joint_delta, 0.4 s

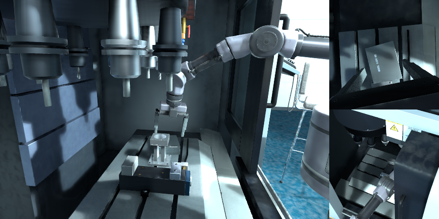R joints 58 75 44 -27 61 -123, 363 -592 84, -3 -21 -98, -82 56 -10, 110. Torso joints 282. Camera 885 50 408, -59 -77 -25, -79 61 1

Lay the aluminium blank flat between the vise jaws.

R512549429515523444500
